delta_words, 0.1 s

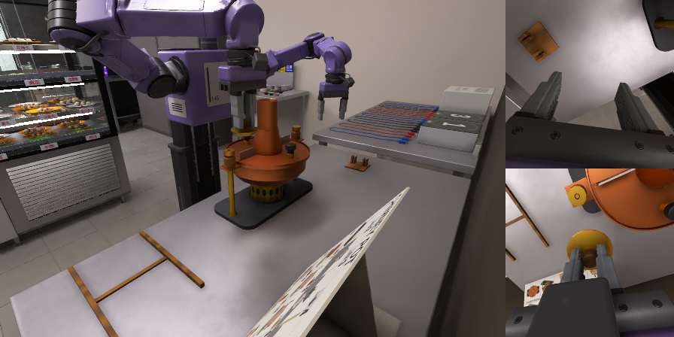R -23 151 597, 0 100 0, 82 0 58, 21. L 293 233 979, 0 100 0, -100 0 -9, 72. Base. Camera 455, -1 41 91, 100 2 0

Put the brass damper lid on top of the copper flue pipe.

R right 20 up 47 away 52 tipaway 0 close 10 L right 0 B500500500
